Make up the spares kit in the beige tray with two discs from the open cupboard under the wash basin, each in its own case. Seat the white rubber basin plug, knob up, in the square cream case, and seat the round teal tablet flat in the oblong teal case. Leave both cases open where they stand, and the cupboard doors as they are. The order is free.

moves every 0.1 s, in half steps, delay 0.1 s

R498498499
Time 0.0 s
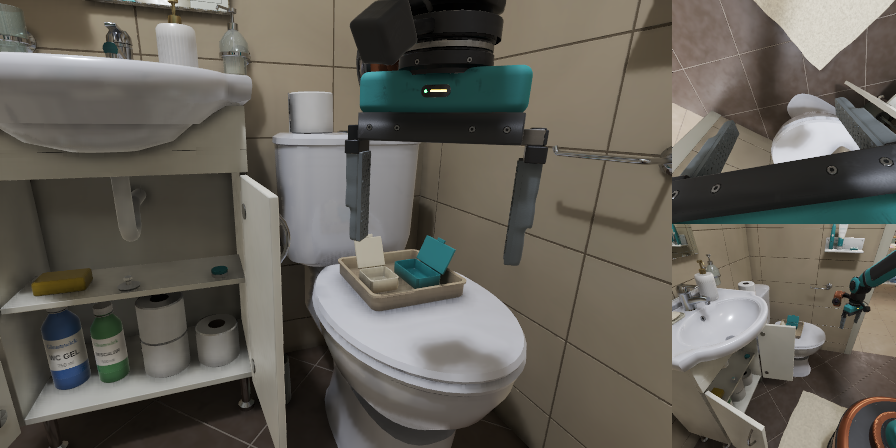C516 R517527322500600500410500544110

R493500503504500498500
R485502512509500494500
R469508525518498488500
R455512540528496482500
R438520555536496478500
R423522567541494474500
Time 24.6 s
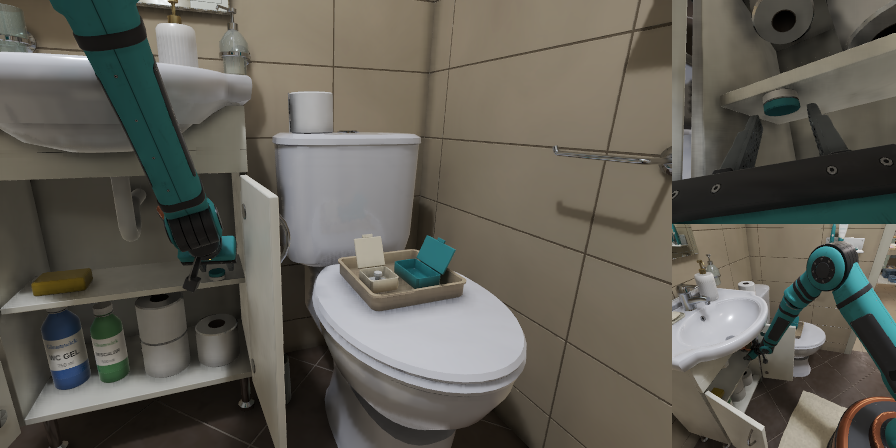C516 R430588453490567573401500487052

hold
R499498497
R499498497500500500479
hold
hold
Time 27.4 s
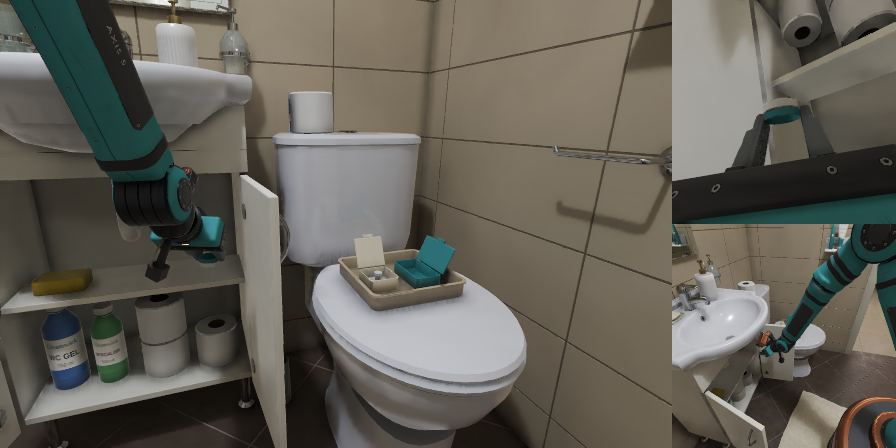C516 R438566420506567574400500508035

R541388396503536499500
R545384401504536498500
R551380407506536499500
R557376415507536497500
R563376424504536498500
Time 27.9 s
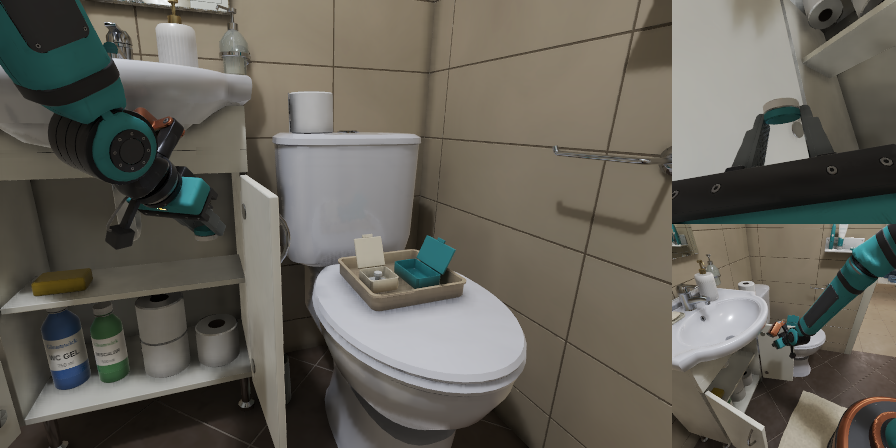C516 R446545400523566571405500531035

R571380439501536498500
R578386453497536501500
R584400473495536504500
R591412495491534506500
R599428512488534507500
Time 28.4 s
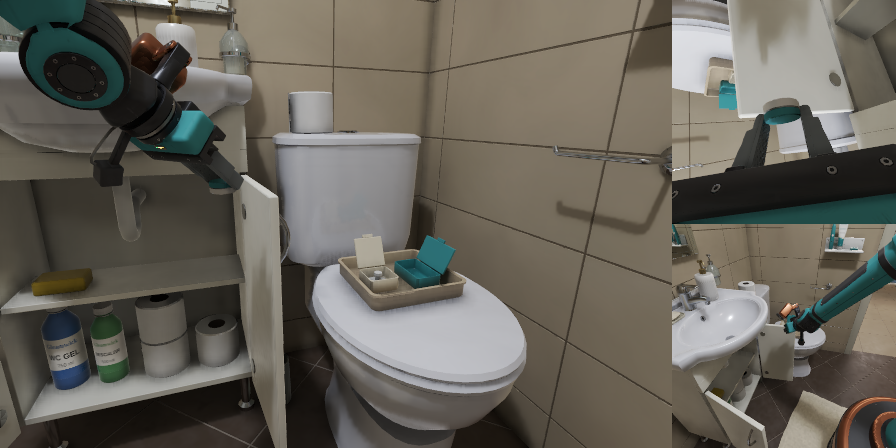C516 R459523389540565565415500553035

R612448532486534510500
R623468546485534512500
R628492559487532513500
R630512565488530511500
R627532568491526511500
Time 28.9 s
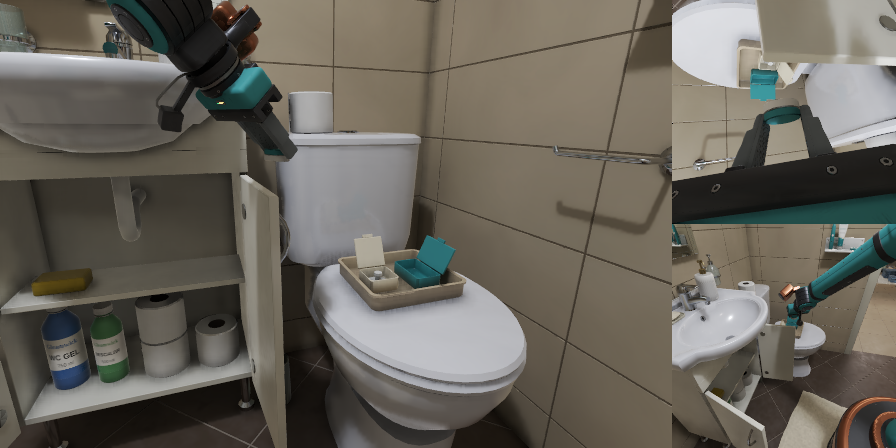C516 R481514394547573549429500570035

R623546568492524509500
R620558568493522507500
R616566568494522506500
R613574568496522507500
R610580566497520505500
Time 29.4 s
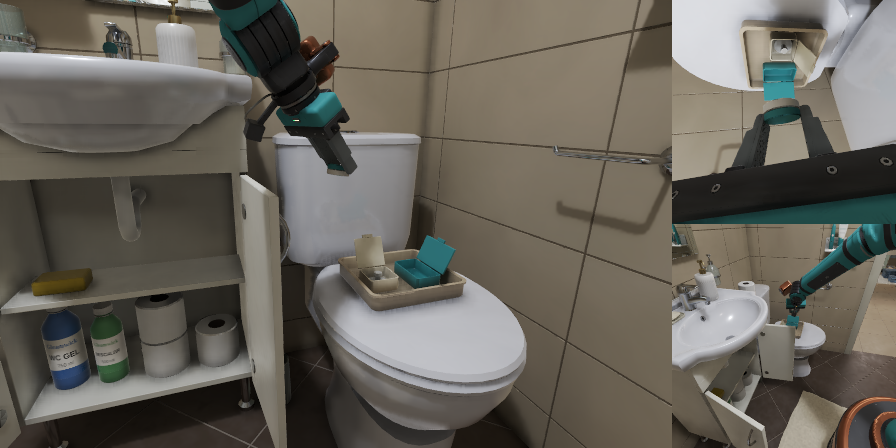C516 R504523407549579536441500581035

R605584566498520503500
R601590565499518502500
R596594565499518502500
R593600563500520504500
R588606559498520506500
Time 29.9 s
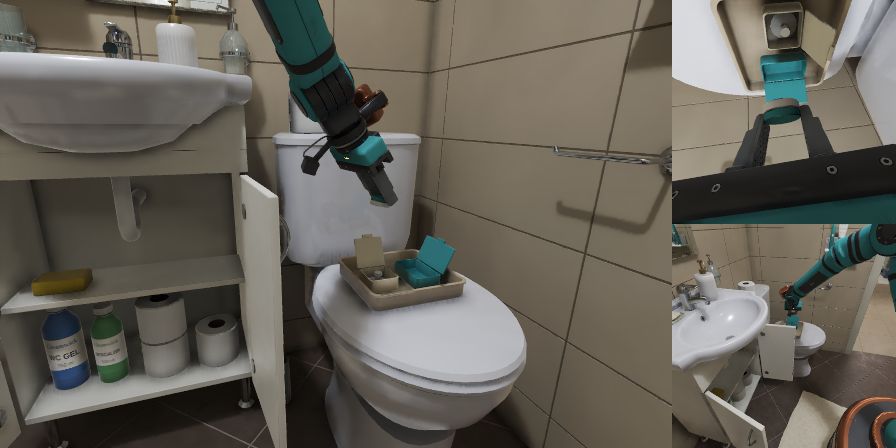C516 R525540420551582527452500588035

R579610554496520509500
R564608544494518517500
R550598533491516521500
R532574521493512522500
R517550511494506517500
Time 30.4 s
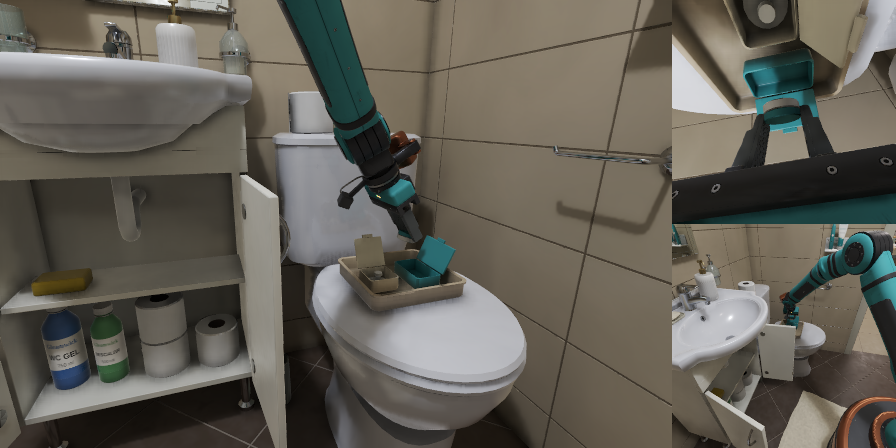C516 R539561430547587518464500593035

R507524504497504512500
hold
hold
hold
hold
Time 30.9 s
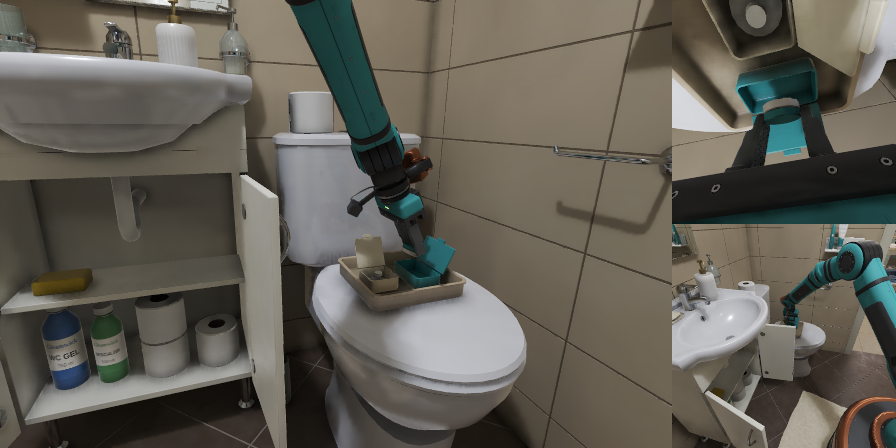C516 R542567432540591514467499595035

R511510502500500500509
R519522503
R524538504
R519548503
R511548502
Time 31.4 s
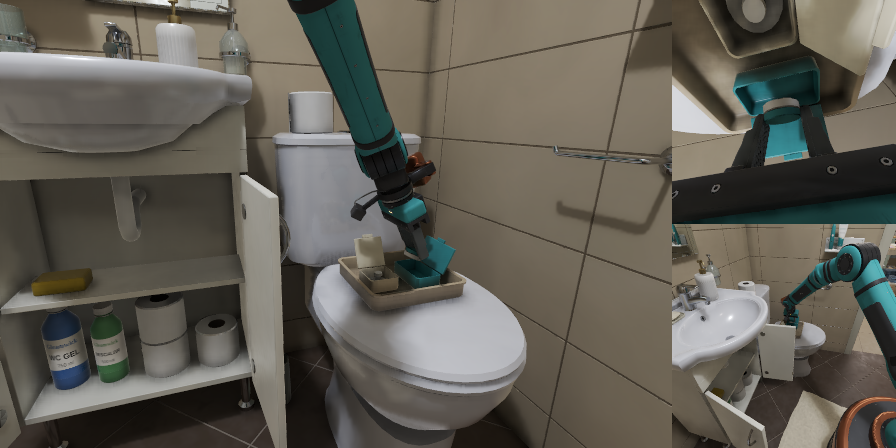C516 R544570432540591514467500595036

R504546500
R503538499
R500528500
hold
R498506499
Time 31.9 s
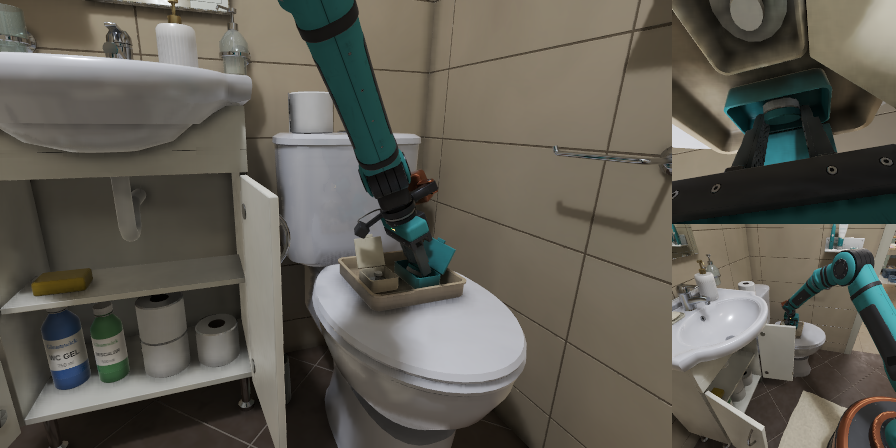C516 R545579433540591514467500595036

hold
hold
hold
R500500500500500500510
R498496499498500499507
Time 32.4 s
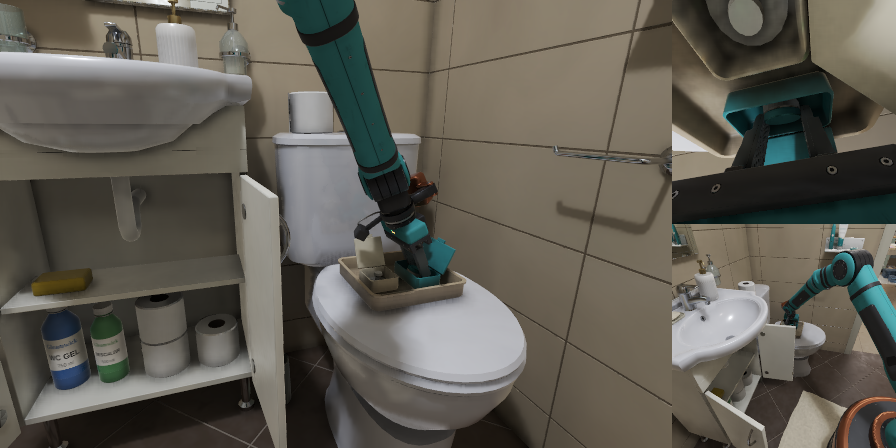C516 R545580433540591514467499595036

R497480498
R491458496
R481434492501500498500
R467418488502500497508
R442410479504500493500
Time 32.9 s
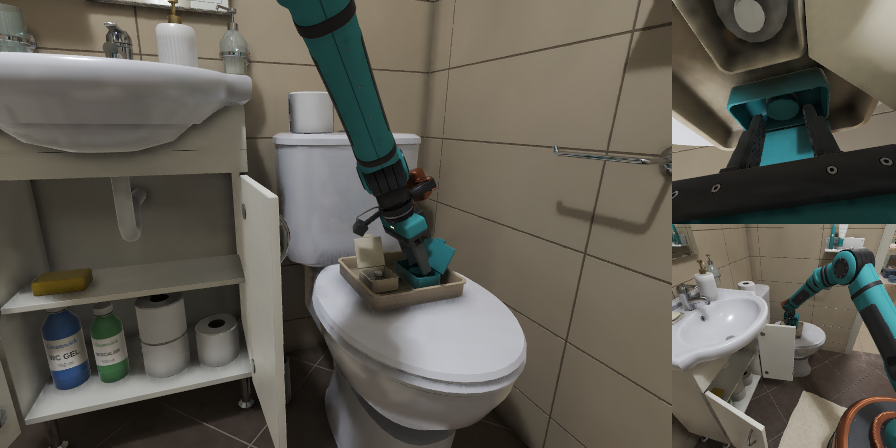C516 R544576432540591514467500595043

R421410471505500489506
R407414466504500486500
R406420465504500486503
R419434471503500488500
R439450477504500491500
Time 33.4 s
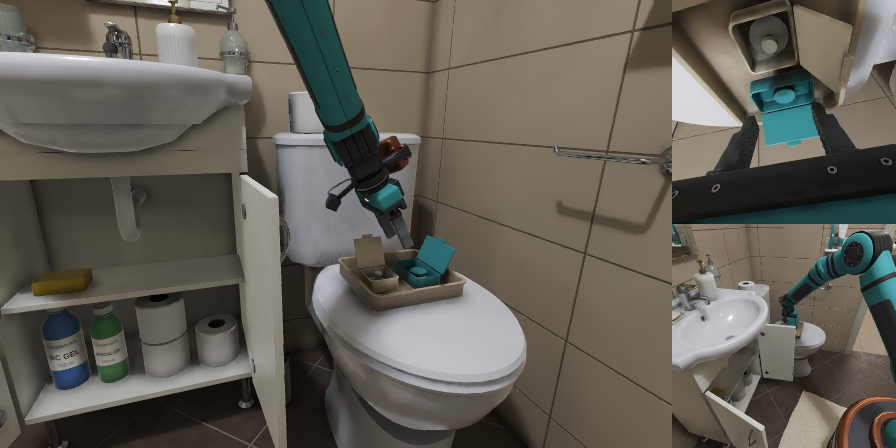C516 R531560427546587516467500594060

R462470485502500494500
hold
hold
R497494498
hold
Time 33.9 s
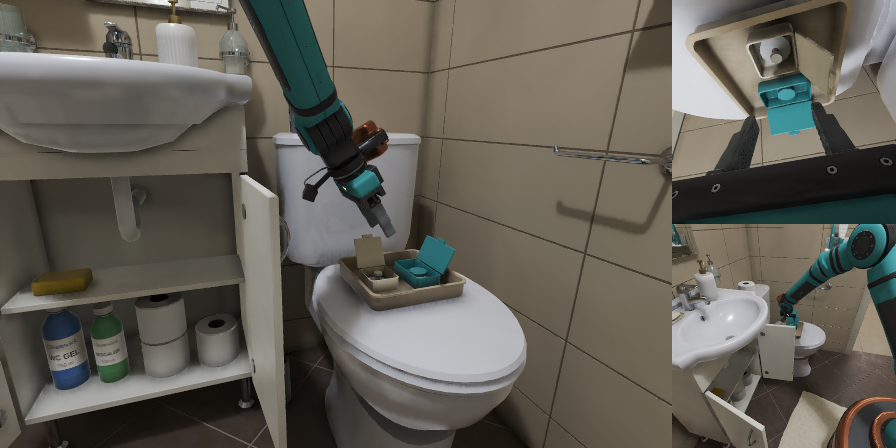C516 R523554425550585517467500594060

hold
hold
hold
hold
hold
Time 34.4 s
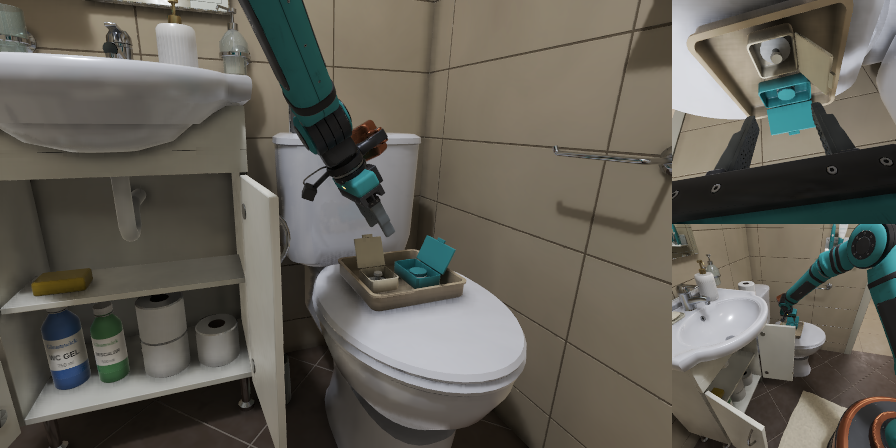C516 R522554425550585517467500594060

hold
hold
hold
hold
hold
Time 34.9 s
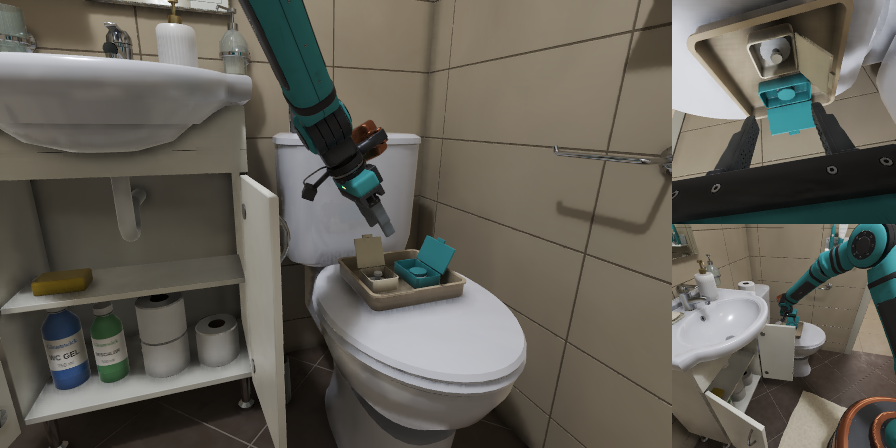C516 R522554425550585517467500594060

done
